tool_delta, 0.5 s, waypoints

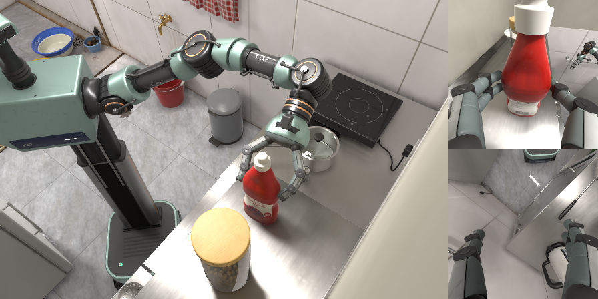R -787 1058 129, 0 100 0, 99 0 11, 126, tips 0 -75 146, 12 74 147, -12 74 147. L 34 644 360, -45 39 -80, -87 0 49, 73, tips 0 49 145, 12 -41 147, -12 -41 147. Camera 2272, -6 82 57, 100 7 0

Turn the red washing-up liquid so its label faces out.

R500501500500500500500 L491502446503499498532t500516500i500479500m500481500
